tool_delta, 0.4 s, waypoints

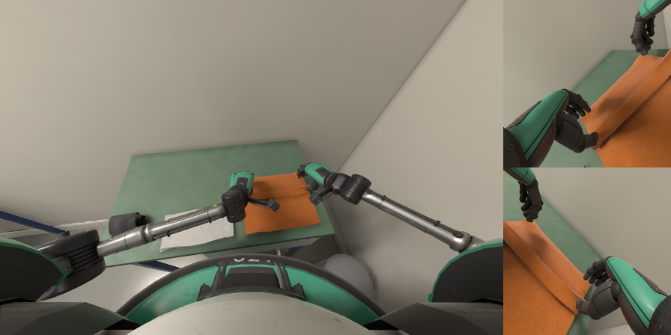R 206 563 339, -7 98 19, -38 -20 90, 41, tips 15 19 124, 21 75 125, 4 75 125, -12 75 121, -28 77 109. L -12 563 308, 3 98 21, -12 21 -97, 41, tips 15 -19 124, 21 -75 125, 4 -75 125, -13 -76 122, -28 -77 109. Base. Head 0 53. Camera 1420, 0 81 59, 100 0 0

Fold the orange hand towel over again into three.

R488547512522500500507t500497500i500503500m500503500r500503500l500503500 L485454513478500500507t500503500i500497500m500497500r500497500l500497500 B500500500 E500500
